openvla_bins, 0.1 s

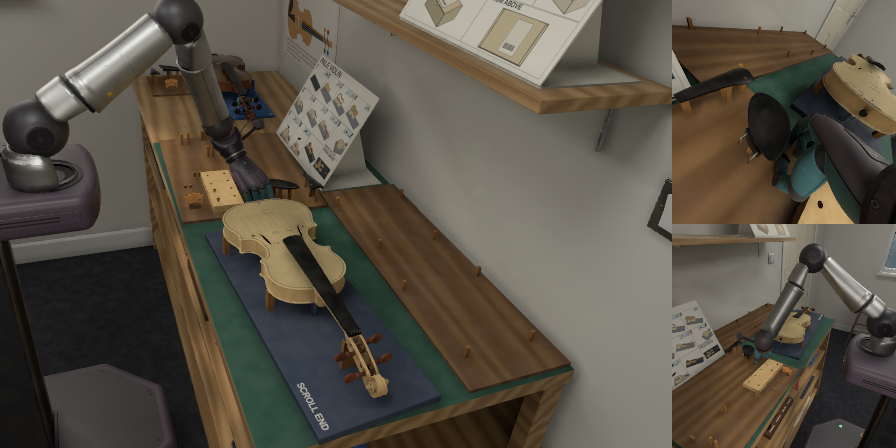R -194 -54 1552, 9 76 64, 67 43 -61, 7, tips 17 31 106, 18 63 107, 6 43 74, -10 40 66, -22 39 60. Base. Camera 775, 8 -85 -52

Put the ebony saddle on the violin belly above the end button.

128 128 128 128 128 128 6 128 132 128 128 124 128 128 128 128 128 128 128 128 128 128 128 128 128
